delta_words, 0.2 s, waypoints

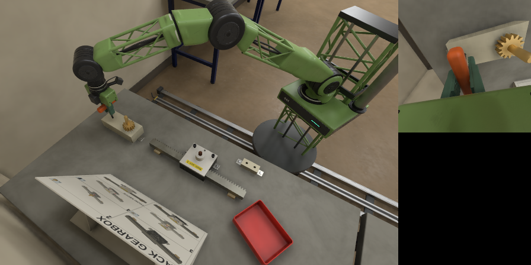R -344 685 594, 0 100 1, 85 0 -53, 17. Base. Camera 763, 3 81 59, 100 -4 0

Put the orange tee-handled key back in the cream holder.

R right 0 open 17 B500500500
